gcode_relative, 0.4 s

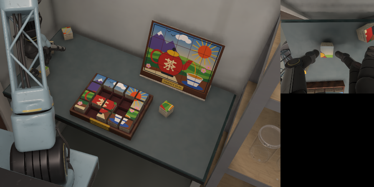R 606 312 71, 4 -1 -100, 98 -22 4, 51, tips 0 -38 176, 30 123 159, 0 36 178, -30 125 157. Base. Camera -281 -322 1242, 60 12 -79, 27 -96 6

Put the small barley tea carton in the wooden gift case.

G91 G1 X-0.2 Y-0.2 Z-9.7 A0.0 B0.0 C0.0 S26.1
M100 (thumb) 0.0 5.0 0.1
M100 (middle) 0.0 -6.6 0.0
